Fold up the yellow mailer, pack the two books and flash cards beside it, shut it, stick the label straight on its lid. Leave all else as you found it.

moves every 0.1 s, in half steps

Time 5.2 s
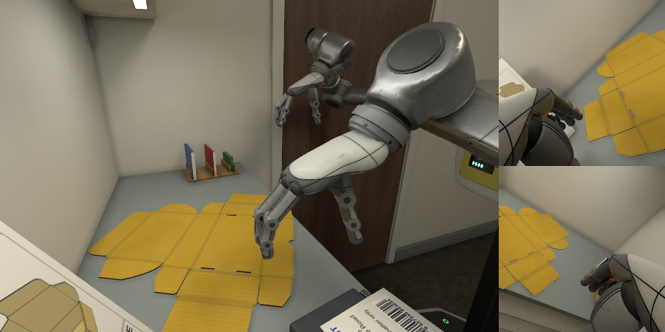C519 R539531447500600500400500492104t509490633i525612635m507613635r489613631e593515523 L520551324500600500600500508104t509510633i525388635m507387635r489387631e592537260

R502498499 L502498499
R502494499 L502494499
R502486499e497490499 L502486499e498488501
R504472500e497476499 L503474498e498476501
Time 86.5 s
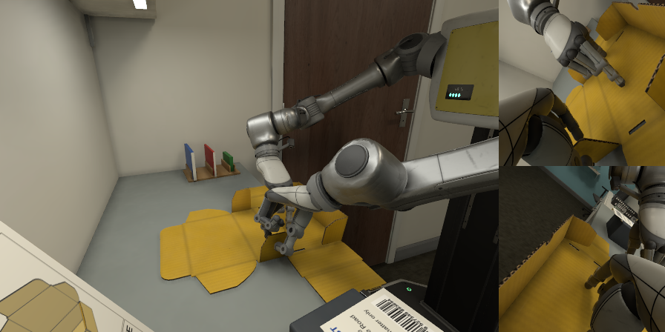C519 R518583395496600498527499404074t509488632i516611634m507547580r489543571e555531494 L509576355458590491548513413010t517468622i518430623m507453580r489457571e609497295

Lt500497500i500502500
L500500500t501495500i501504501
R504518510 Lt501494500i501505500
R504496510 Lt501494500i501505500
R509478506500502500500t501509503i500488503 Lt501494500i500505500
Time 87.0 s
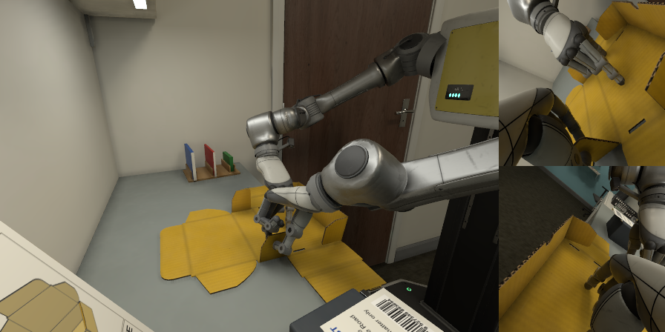C519 R518582396497600498527499404069t509491633i517607635m507547580r489543571e555531495 L509576355458590491548513413002t518462623i519435624m507453580r489457571e609497295

R520482495498506504500t501509502i499493501 Lt501494500i500505500
R528492485497508507500t501505500i499501498 Lt500498500i500505500
Ri500502498 Lt500501500i501505500
R507502496t500501499i500501499 Li501506500
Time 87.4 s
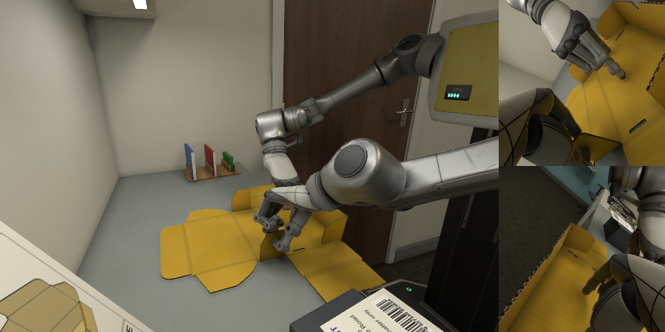C519 R521580394494600497523498403058t510499634i516600635m507547580r489543571e556532497 L509576355458590491548513413000t518459623i519440624m507453580r489457571e609497294

R502514499t500502500i500497500 Lt501493498i501505497m500500499r500500499
R503526501i500500501 Lt502484494i502510493m500500497r500500497
R503528501i500501500 Lt503478490i503515489m500500496
R502536503 L504500502t502480490i503516489r500500497
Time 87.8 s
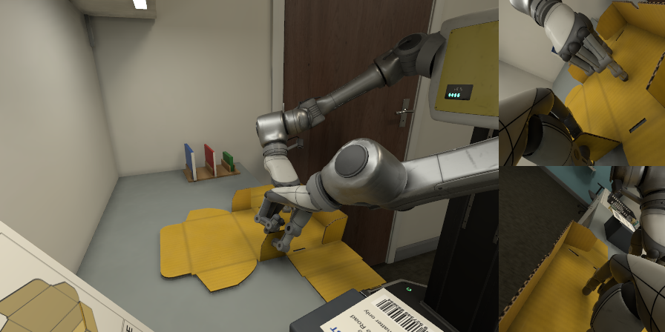C519 R521582394493600497523498403057t510499634i516599636m507547580r489543571e557533496 L509576355458590491548513413000t519456622i520442624m507453577r489457569e609497295

Rt500503500 L508498502t502481491i503518489m500500497r500500497
L514494503t502481491m500500497r500500497
Rt501504501 L523492507t502481491m500500497r500500497
Ri501503500 L530492510t502481491m500500497r500499497
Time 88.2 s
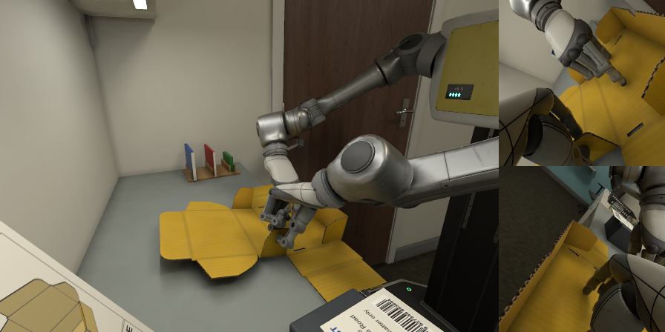C519 R521582394493600497523498403057t510499633i516599635m507547580r489543571e557533496 L512574356457590490548513413000t519455622i520442624m507453573r489457565e611497293

Rt501505501i500503500 L535496511t502481491m500500497r500499497
Ri499504500 L536500513t502481491m500500497r500499497
Rt501506501 L536504513t502482491m500500497r500499498e516508488
L536510513t502482490m500499498e517514490
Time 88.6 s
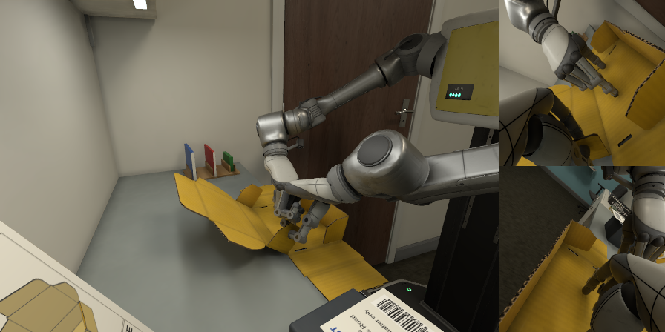C519 R521582394493600497523498403057t510500634i517599636m507547580r489543571e557533496 L519574358457590490548513413000t519455623i520442624m507453570r489455561e615500290

R499538503t501506501i499504499 L533516512t502482490r500498499
Rt501506501 L532522511t502482491m500498499
Rt501507501i498505499 L529526508t502482491m500499499
L526528508t502482491
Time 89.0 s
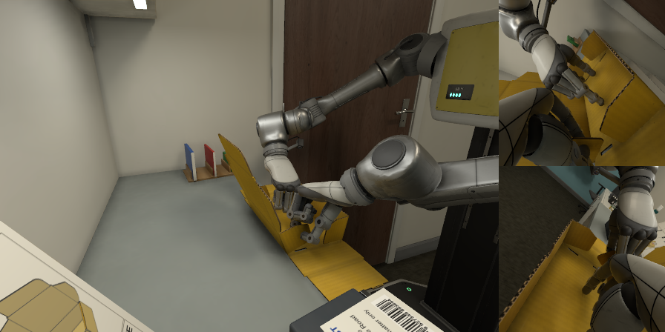C519 R521582394493600497523499403057t510500634i517600635m507547580r489543571e557533496 L525577360457590490548513413000t519455622i520442624m507451568r489453560e619505289

L518528506t502482491
Rt501508501 L514524503t502482491
L507516500t502482491
Ri498505499 Lt502482491
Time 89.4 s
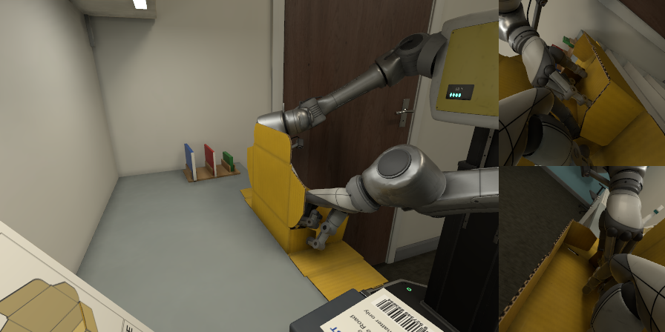C519 R521582394493600497523499403057t510500634i517600635m507547580r489543571e557533496 L528580361457590490548513413000t519455622i520442624m507451568r489453560e621509288

Rt501508501 Lt502482491
Lt502482491
R501536502498502497500t501509501 Lt502482491
R504534502498506497500 L497504499501504497500t502482491
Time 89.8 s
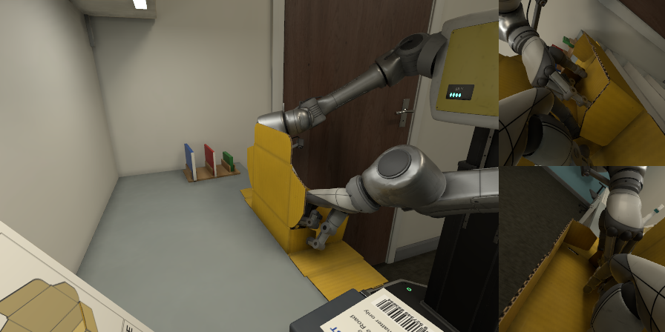C519 R521582394493600498523499403058t510500634i516602635m507547580r489543571e557533495 L528580361457590490548513413000t519455622i520442624m507451568r489453560e621509288

R508532505498508497500 L495502499501508497500t502482491
R510532505498510497500t501510501 L492500498500510500500t502482491
R511530507498510497500i499500500 L491500496t502482492
R508530505497504495500i499499501 L495502496500500500500t502482492
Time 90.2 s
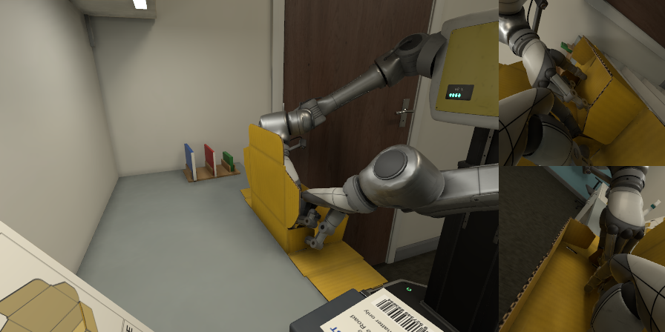C519 R522582394492600498518500402059t510500634i515604634m507547580r489543571e557534496 L527579361457590493543514411000t519455622i520442623m507451568r489453560e619505288

R504530502497498495500t502510501i500498501 L498504497500496500500t502481492
Ri501497501 L496504498500496500500t502481491
Rt502511501 Lt502481491
Ri503496501 Lt502481491
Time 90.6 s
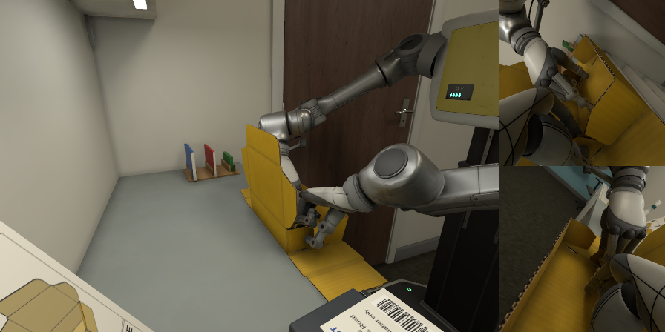C519 R522582394492600498519500402059t510500634i514604635m507547580r489543571e557534496 L527579361457590493544514411000t519455622i520442624m507451568r489453560e619506289

Ri503495501 Lt502481491
Ri503494501 Lt502481491
Re527542491 Lt502481491
Rt502512501i503493501e541564479 Lt502481491
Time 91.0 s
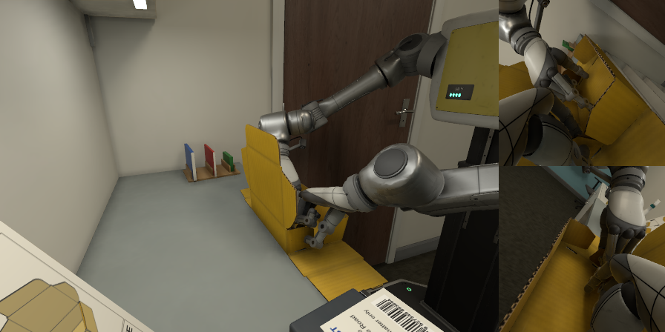C519 R522582394492600498518500402059t510500633i515604635m507547580r489543571e559536495 L527579361457590493544514411000t519455622i520442624m507451568r489453560e619505289

Ri503492501e544568473 Lt502481491
Re543560474 Lt502481491
Ri503491502 Lt502481491
Rt502513502i503491502 Lt502481491
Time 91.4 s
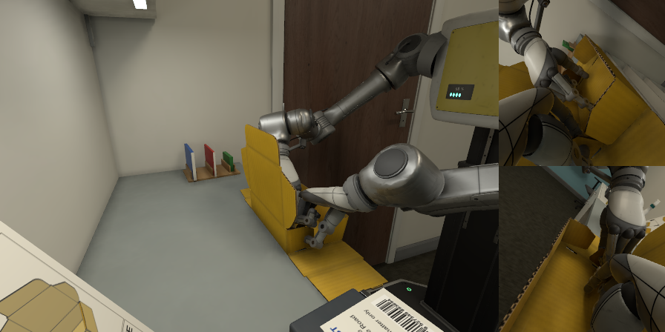C519 R522582394492600498518500402059t510500633i515603635m507547580r489543571e564545491 L527579361457590493544514411000t519455622i520442624m507451568r489453560e619505289

Rt502514502i503490502 Lt502481491
Lt502481491
Rt502514501i503489502 Lt502481491
R503524505 Lt502481491
R505502504i504488502 Lt502481491
R508480505 Lt502481491
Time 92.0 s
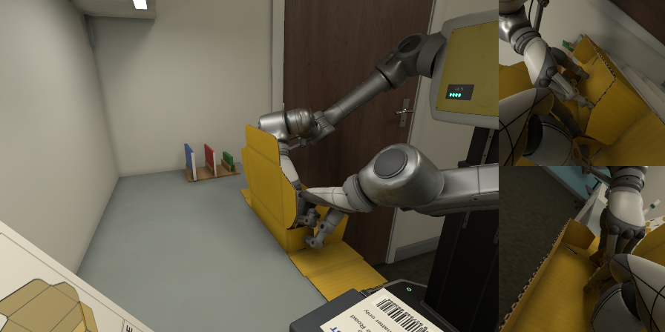C519 R522581394493600498519500402051t511506635i517599636m507547580r489543571e564545491 L527579361457590493544514411000t519455622i520442624m507451568r489453560e619505288

R507458503 Lt502481492
R507436503t499494499i499504499 L503504498t502481491
R512414504t498489499i497508499 Lt502481491
R509406518496504498500i497507499 Lt502481491
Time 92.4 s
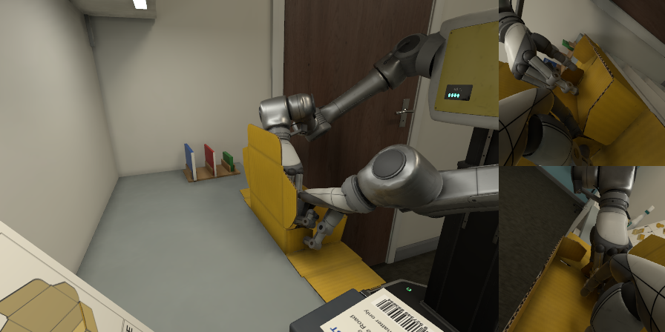C519 R523569395494600497519498402048t511507634i518596636m507547580r489543571e561541493 L526579361457590492544514411000t519455622i520442624m507451568r489453560e619506288

R496424551489514493500t499494499i498505499e504490545 Lt502481491
R485448587480524486500t500496500 Lt502481491
R480460601476530484500 Lt502481491
R479466600476532484500t500500501i500499500 Lt502481491
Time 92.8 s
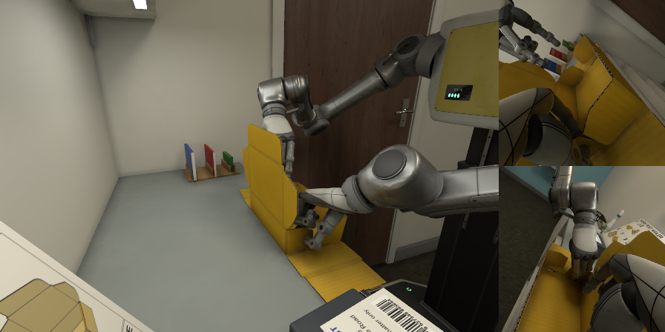C519 R521556409499599485503485401057t510500634i516601635m507547580r489543571e566541507 L526580361457590492544514411000t519455622i520442624m507451568r489453560e620506288

R480482590475532482500t500501500i500499500 Lt502481491
R481498580475534482500i500498500 Lt502481491
R481510573474536481500t500502499 Lt502481491
R481516568474536481500t500504500i501493500m500500499r500500499e565538533 Lt502481491
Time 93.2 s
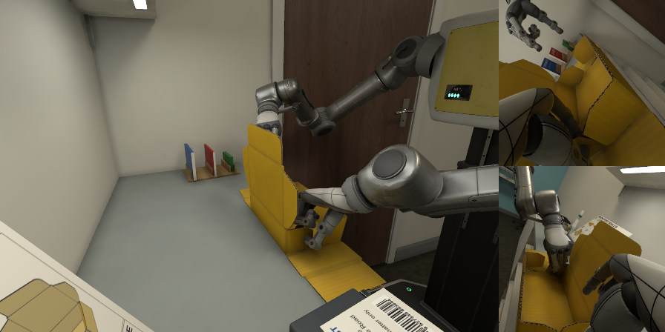C519 R517554426506594466476469408055t511502634i516599635m507547580r489543571e578545521 L526580361457590492544514411000t519455622i520442624m507451568r489453560e620506288

R481520565473536483500t500500499i500499500m499500500r499500500 Lt502481491
R481520565473536483500t500502500i500498500r500500501 Lt502481491
R483520564473536483500t500503500i500496500r500500501 Lt502481491
R484524562473536483500t501511501i501488499m501500498r500500498 Lt502481491
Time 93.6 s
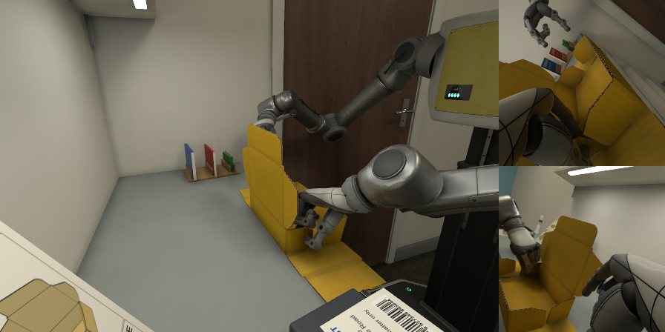C519 R512557439506584447449457426050t511505634i516595635m506547580r489543572e593553527 L526580361457590492544514411000t519455622i520442624m507451568r489453560e619506288

R486530553473534483500t500502500i500499499m501500500r500500499 Lt502481491
R488536545475536482500t501502497i500500496 Lt502481491
R490540534475536482500t501503496i500501498r500500501 Lt502481491
R492544526473536483500t500507500i500494500m500500499r500500499 Lt502481491
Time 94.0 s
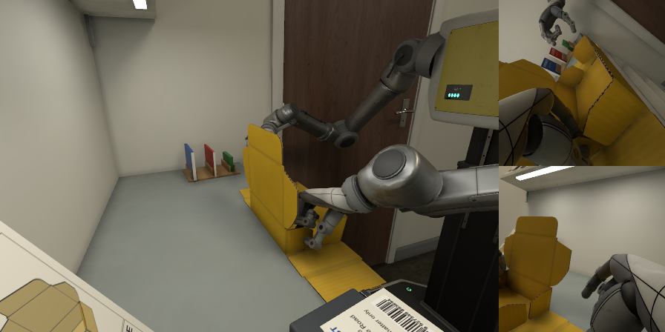C519 R509564449500572431426453451041t512511631i517590632m507547580r489543571e606561526 L526580361457590492544514411000t519455622i520442624m507451568r489453560e619506288

R492548521473536483500t500500498i499500498m500500501r500500501 Lt502481491
R494552520473536483500t501502495i500498495 Lt502481491
R493552519473536483500r500500501e554544443 Lt502481491
R495546515477532486500t501503495i500497495 Lt502481491
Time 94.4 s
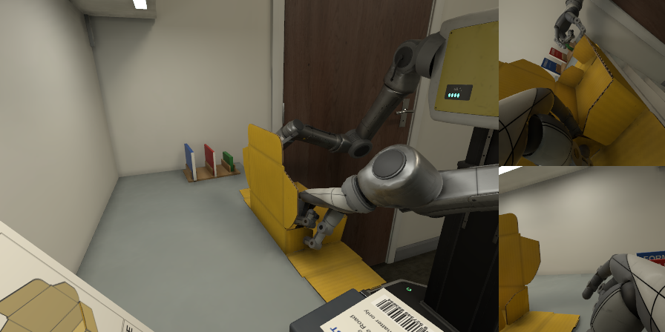C519 R506574453489557419412457482036t513515627i517587628m507547581r489543572e619570518 L526580361457590492544514411000t519455622i520442624m507451568r489453560e619506288

R500526507488518491500t501503496i500497496 Lt502481491
Rt500505500i500494499m500500498r500500499 Lt502481491
R502500499t500498502i500500499m500500499 Lt502481491
Rt500500499i500500499r501500500 Lt502481491
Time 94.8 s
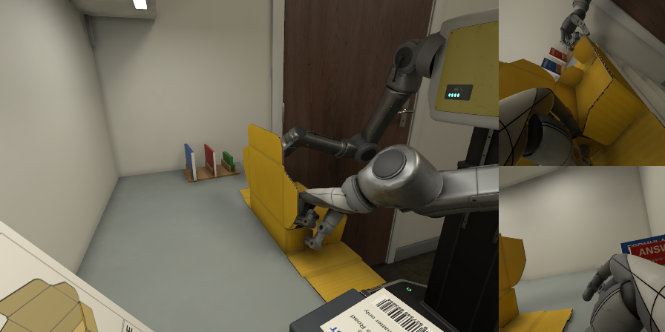C519 R506578454484553417409460491030t514518626i517582625m507547579r489543571e622572514 L526580361457590492544514411000t519455622i520442624m507451568r489453560e619506288

Rt500500498i500502500r500500501 Lt502481491
Rt500499501i500503504 Lt502481491
Rt498489509i499515510 Lt502481491
Rt496479509i500522509m500500501 Lt502481491
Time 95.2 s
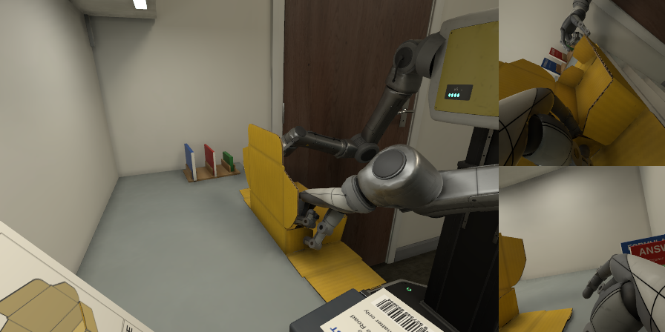C519 R506578454484553417409460491044t512510631i516595633m507547580r489543572e622572514 L526580361457590492544514411000t519455622i520442624m507451568r489453560e619506288

Rt496478505i500522504 Lt502481491
Ri501512500 Lt502481491
Ri500505499 Lt502481491
Lt502481491
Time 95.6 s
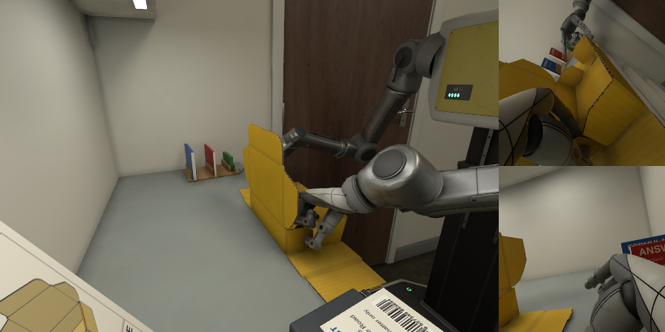C519 R506578454485553417409460491071t509492633i516612634m507547580r489543572e622572514 L526580361457590492544514411000t519455622i520442624m507451568r489453560e619506288

Rt500498500 Lt502481491
Lt502481491
Lt502481491
Lt502481491
Lt502481491
Lt502481491
Lt502481491
Lt502481491
Lt502481491
Lt502481491
Lt502481491
Lt502481491
Lt502481491
Lt502481491
Lt502481491
Lt502481491
Lt502481491
Lt502481491
Lt502481491
Lt502481491
Lt502481491
Lt502481491
Lt502481491
Lt502481491
L502502499t502481491
L501500497t502481491i503517489
Lt502481491
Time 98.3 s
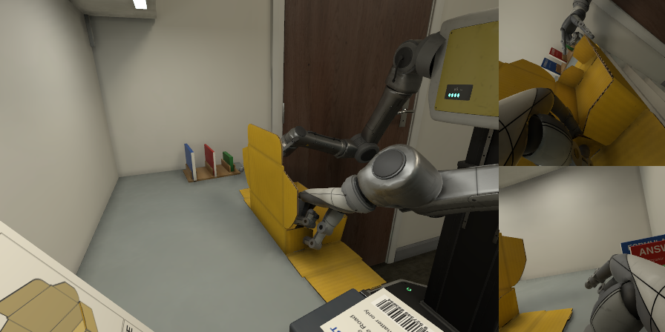C519 R506578454485553417409460491073t509490633i516612634m507547580r489543572e622572514 L526579361457590492544514411000t519455622i520442624m507451568r489453560e619505288

L502500499t502481491
Lt502481491
Lt502481491
Lt502481491
Lt502481491
Lt502481491
R502500499t500503500i500495501 Lt502481491
R505520492t501506500i500492501 Lt502481491
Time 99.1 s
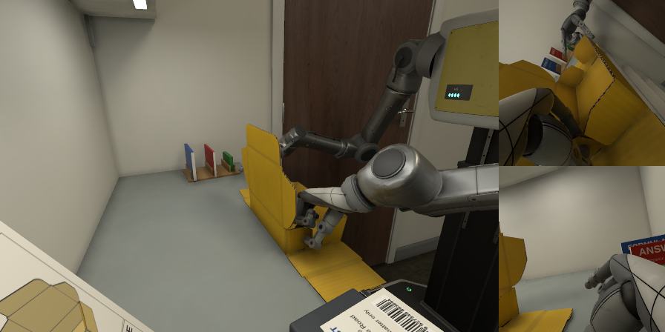C519 R506578454485553417409460491071t509491633i516611635m507547580r489543572e622572514 L526579361457590492544514411000t519455622i520442624m507451568r489453560e619505288

R508544483500502500500t501508501i500490501 Lt502481491
R513540476500510500500t501509500i500490500 Lt502481491
R516518469499520498500t502510500i500490500 Lt502481491
R518504468500528493500t502511500i500490500e549532411 Lt502481491
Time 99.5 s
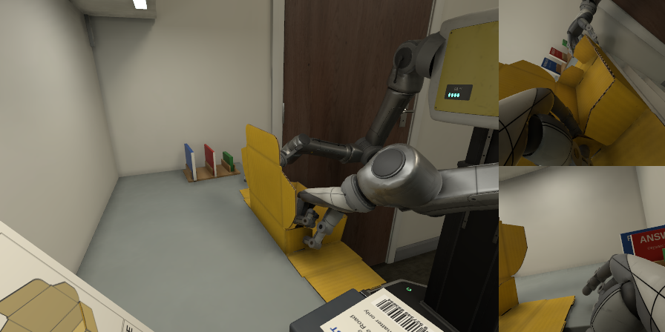C519 R508584450479553418408460498053t511503634i516597635m507547580r489544571e627576507 L526579361457590492544513411000t519455622i520442623m507451568r489453560e619505288

R515500467501534490500t502510500i500489500e549530395 Lt502481491
R509490476504526484500t502511500i500495500e521518419 Lt502481491
R502478487507512473500t501509500i500495500e484506465 Lt502481491
R496472498510504466500t500503500i500495500e456496501 Lt502481491
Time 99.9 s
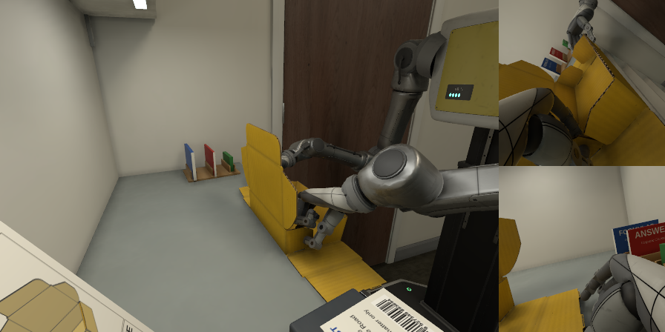C519 R509583445473559424405472512035t513516634i516588635m507547580r489543572e632580492 L526579361457590493544514411000t519455622i520442623m507451568r489453560e619505288

R496470500511502465500t499499500i500497500r500500499e444490520 Lt502481491
R497460495511504465500t500502500i501495500m500500498r500500498e434486515 Lt502481491
R499450487512504467500t500505500i501495500m500500496r500500497 Lt502481491
R501454483510494478500t501511499i501490499r500500497 Lt502481491
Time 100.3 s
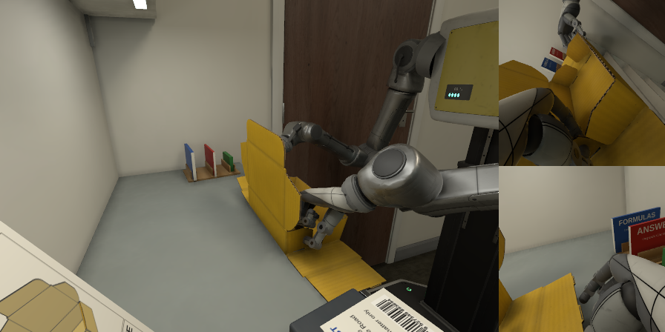C519 R509576444488570430401496514030t513518634i517581635m507547578r489543570e620578494 L526579361457590492544514411000t519455622i520442623m507451568r489453560e619505288

R502464480505482490500t500509499i500491499m500500497r500500497 Lt502481491
R502470480502474496500t500509499i500492499m500500497r500500497 Lt502481491
R502472480503472498500t499496501i499506501m500500502r500500504 Lt502481491i503517490
R505478481505472501500t498492501i499510501m500499504 Lt502481491
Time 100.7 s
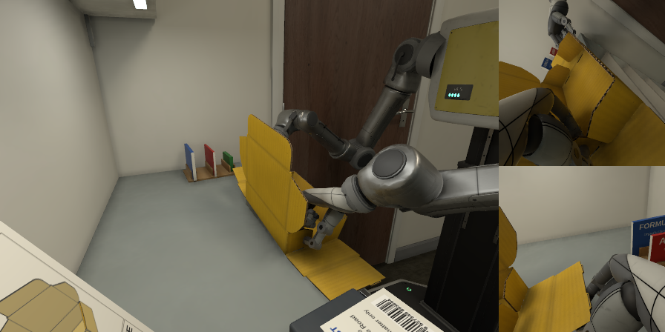C519 R510569440502573432400501498018t515526633i517574635m507547575r489543568e609574499 L526579361457590492544514411000t519455622i520442623m507451568r489453560e619505288

R506482480508472505500t499494501i499505501r500500504 Lt502481491
R509484480509472506500t499496500i500503500m500500503 Lt503481491
R507482481508472509500t500501500 Lt503481491
R507484481508472509500t500498500i501505500 Lt503481491
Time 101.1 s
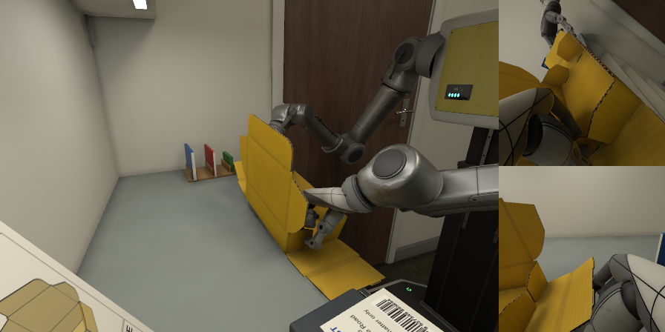C519 R511566436512578438403497477029t513519634i516582636m507546580r489543571e602569504 L526579361457590492544514411000t519455622i520442623m507451568r489453560e619505288

R509484480510474508500t500501500i500502500 Lt503481491
R509486480512480516500t500497500i501505500 Lt502481491
R514488480511488526500t500499500i501502500 Lt502481491
R516488481513494532500t499496500i500505500 Lt502481491
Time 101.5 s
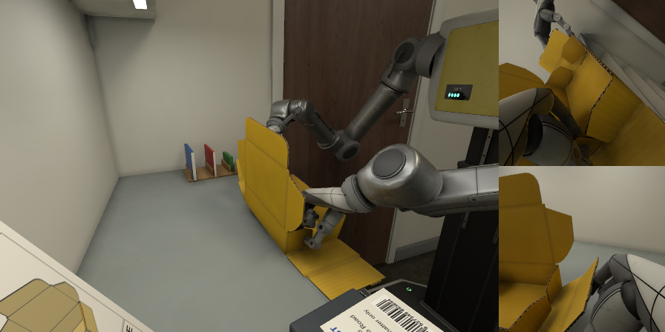C519 R513564432511584446408488463032t513518634i516586636m507547581r489543571e599567507 L526579361457590492544514411000t519455622i520442623m507451568r489453560e619505288

R518490480512494535500t500498500i500502500 Lt502481491
R515492479511492533500t499496500i500505500 Lt502481491
R513492478512492530500t500498500i501503500 Lt502481491
R511494479513492529500t500497500i501504500 Lt502481491
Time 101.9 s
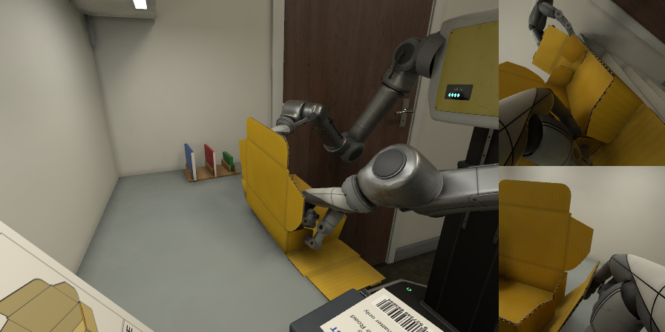C519 R515562428492589454415470457038t513514634i516591635m507547581r489543571e603569506 L526579361457590492544514411000t519455622i520442623m507451568r489453560e619505288

R513494478512490528500t500497499i501503499 Lt502481490
R511496479509488527500 Lt502481490
R509498480508488525500t500498500i500501500 Lt502481491
R509500480507488524500 Lt502481491
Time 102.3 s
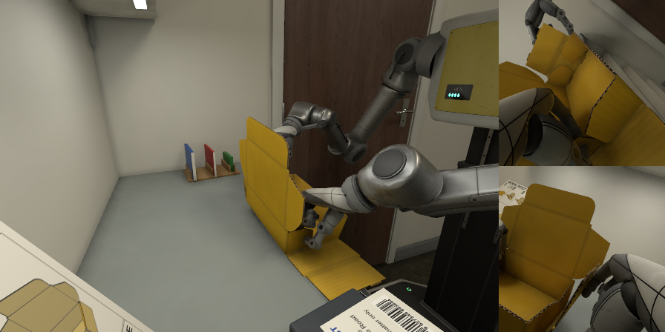C519 R516562424477589460426458448042t512511634i517593635m507547581r489543571e605570506 L526579361457590492544514411000t519455622i520442623m507451568r489453560e619505288

R510500478505486523500t500499500 Lt502481491
R508506471504482526500t499497500i500503500 Lt502481490
R507512461502476527500 Lt502481490
R505518462500476519500 Lt502481490
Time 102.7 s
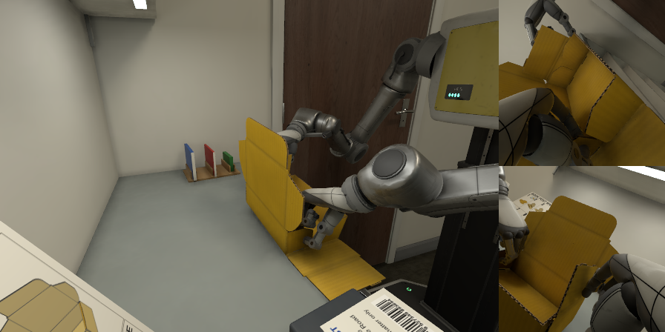C519 R517563418466585460442447437045t512509634i515594635m507547581r489543571e606570508 L526579361457590492544514411000t519455622i520442623m507451568r489453560e619505288

R502520468498478508500e481488511 Lt503481491
R502516480498486501500 Lt503480490
Ri503502501 Lt503480490
R503502498501498497500 Lt503480491
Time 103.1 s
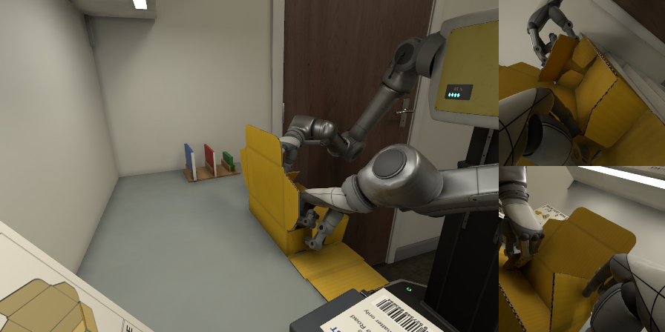C519 R517566413467583456451445432046t512508634i515595635m507547581r489543571e605569509 L526579361457590492545513412000t519456622i520442624m507451568r489453560e619505288

Lt503480491
Ri502500500 Lt503480491
Ri502502500 Lt503480490
R499504494502490499500t500501500i500498500 Lt503480490
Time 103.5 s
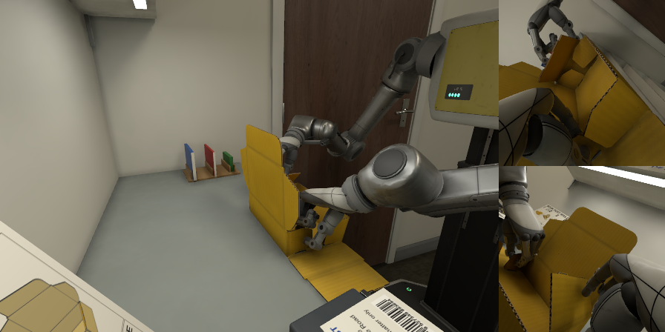C519 R518566413468584456451445432047t512508634i517595636m507547581r489543571e604569509 L526579361457590492545513412000t519456622i520442624m507451568r489453560e619505288

R498514485505476497500t500504500i500496500m500500499r500500499 Lt503480490
R494514487511470495500t501514500i501485500m500500497r500500497 Lt503480490
R494510494515470493500t501525497i502475498m500500496r500500497 Lt503480490
R495506499515472493500t502527496i503472496m500500496r500500497 Lt503480491
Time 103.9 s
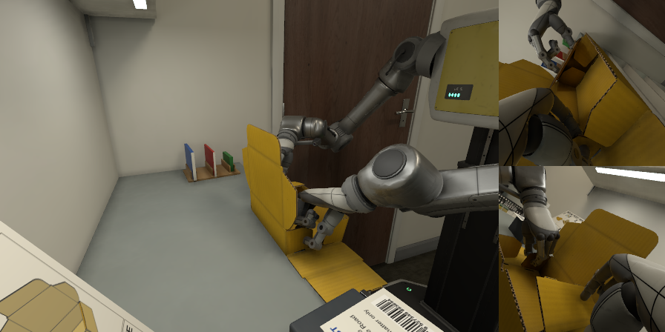C519 R517569411478587456464451421029t514521634i517584636m507547578r489543569e591559517 L526579361457590492545514412000t519456622i520442624m507451568r489453560e619505288

R496506498515474493500t499494500i500502500m500500502r500500502 Lt503481491
R495506496515474493500t498489501i499511501r500500503 Lt503480491
R497506495516472492500t498491501i498509501 Lt503480490
R496504498517474494500i499505500 Lt503480490
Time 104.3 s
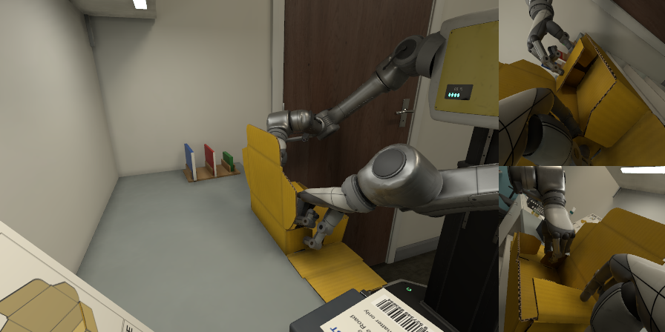C519 R516570410490592463479461410034t513516634i516587636m507547580r489543571e578546520 L526579361457590492545514411000t519455622i520442624m507451568r489453560e619505288

R497504499518478496500t500502500i500502500 Lt503481491
R497504499517480497500t501503500i501496500 Lt503481491
R498504497518480498500t500507500i501494500 Lt503481491
R498504497520480497500t501516497i502483498m500500498r500500498 Lt503481491
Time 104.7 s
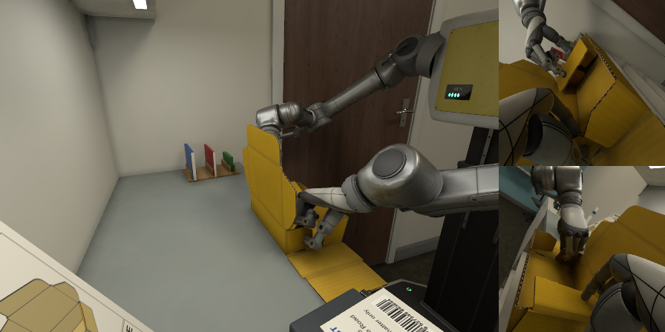C519 R515571411497596473492473404031t513519634i515587635m507547580r489543571e569538517 L526579361457590492545514411000t519455622i520442624m507451568r489453560e619505288

R499504498520480497500t501523495i503476496m500500496r500500497 Lt503481491
R499504498521480499500t500511497i502486498r500500497 Lt503481491
R499502498519482500500t500505500i501494500m500500497r500500497 Lt503481491
R498502497520484502500t499501501i500499501m500500497r500501497 Lt503481491
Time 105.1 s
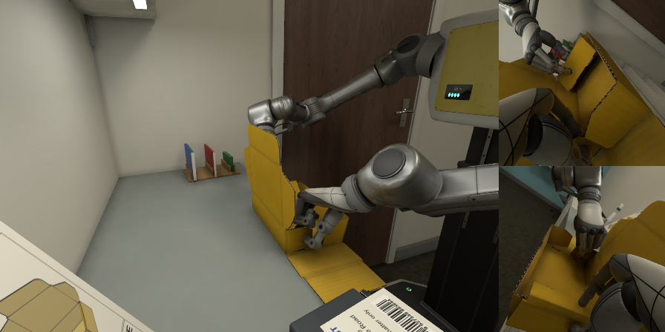C519 R515572411500599486506486401014t515531632i517575634m507547576r489543568e562532512 L526579361457590492544514411000t519455622i520442624m507451568r489453560e619505288

R498504497520484502500t499500501i500500501m500500499 Lt503481491
R500504496514488501500t499500500r500501500 Lt503481491
R501502495t499501500m500500502r500500501 Lt503481491
R502504496497500499500t499501499 Lt503481491
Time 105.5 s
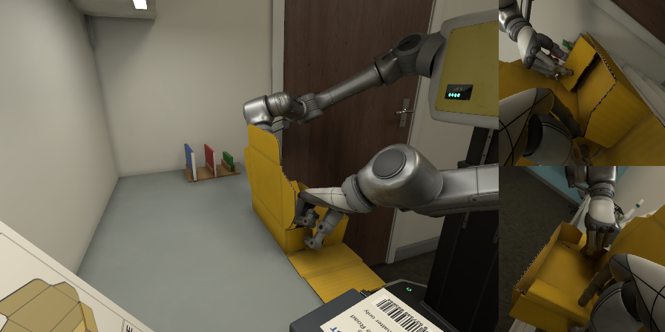C519 R514572410501600496515496401015t515530633i517576635m507547575r489545566e558529508 L526579361457590492544514411000t519455622i520442624m507451568r489453560e619505288

R502510499487500498500t499502499 Lt503481491
R501514502480500498500t500507499i500495499r500500501 Lt503481491
R501516502477502497500t500507499 Lt503481491
R500518504477502497500t500507499 Lt503481491
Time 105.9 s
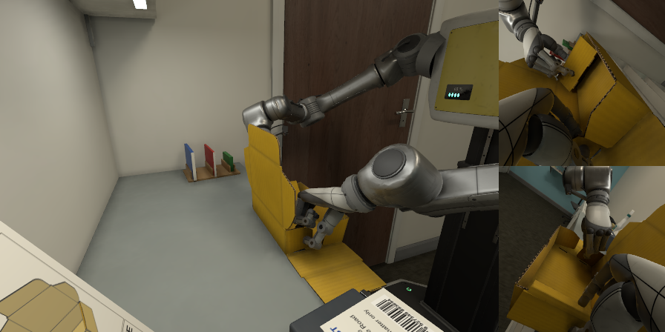C519 R514574410502599484515484402015t515529633i517575635m507547576r489544567e561533510 L526579361457590492544514411000t519455622i520442624m507451568r489453560e619505288

R501522506479500496500t500507499i500497500 Lt503481491
R499522510485500498500t500507499 Lt503481491
R497520511492498498500t500506499 Lt503481491
R496516509t500504499i501493499 Lt503481491
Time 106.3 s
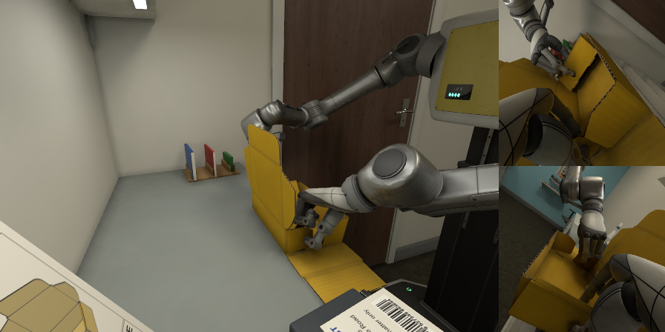C519 R514575411504596472516472405014t516532633i516578635m507547576r489544567e565536512 L526579361457590492544514411000t519455622i520442624m507451568r489453560e619505288

Lt503481490
R499512505495500499500 Lt503481490
R498512508482500497500t500502500i501491499 Lt503481490
R497510511474502495500 Lt503481491
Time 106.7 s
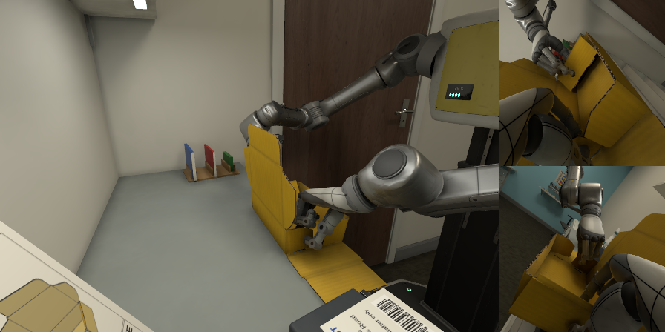C519 R514576411505594465516465408014t516532633i517579635m507547575r489544567e566538512 L526579361457590492544514411000t519455622i520442624m507451568r489453560e619505288

R498508513473502493500t499502500 Lt502481491
R499506510478502495500t499501500 Lt502481491
Rt499501500i500489498 Lt503481491
Rt499501499 Lt503481491
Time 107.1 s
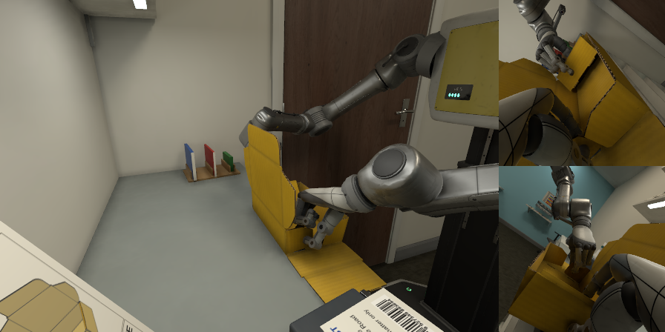C519 R514576412508587452515451414014t516533633i516579636m507547576r489544567e570542513 L526579361457590492544514411000t519455622i520442624m507451568r489453560e619505288

Rt500501499 Lt502481491
Rt499501499 Lt502481491
Rt499502500 Lt502481491
Rt499503500i501489498 Lt502481491
R506498499512504500500t499504500i501488498 Lt502481491
R515494493525508503500t499504499i501489498r500500499 Lt503481491
